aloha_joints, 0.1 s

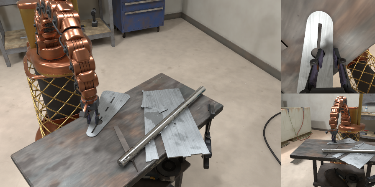R joints -1 17 -6 18 10 18 35, 637 80 808, -1 0 -100, -50 -87 0, 25. Torso joints 552. Camera 1507 -58 1612, -73 32 -60, 40 92 0
[-0.010, 0.299, -0.113, 0.321, 0.178, 0.320, 0.606, 0.27, 0.552]

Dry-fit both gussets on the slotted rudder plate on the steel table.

[0.033, 0.313, -0.100, 0.299, 0.140, 0.334, 0.551, 0.14, 0.552]
